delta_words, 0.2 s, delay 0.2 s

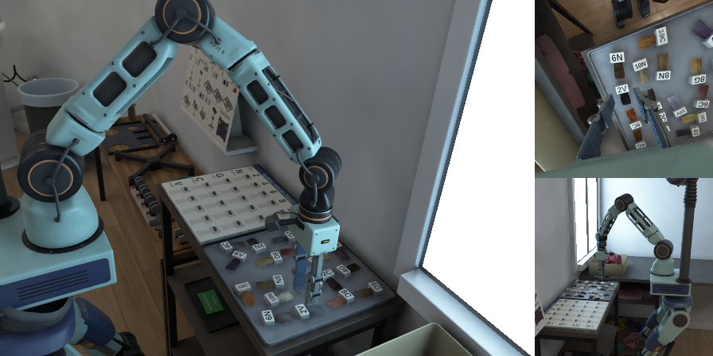R 115 684 774, -1 100 0, -40 0 92, 44. Base. Camera 760, 3 48 88, 100 -5 0

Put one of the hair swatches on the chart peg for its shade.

R left 2 down 35 near 6 cw 1 B500500500
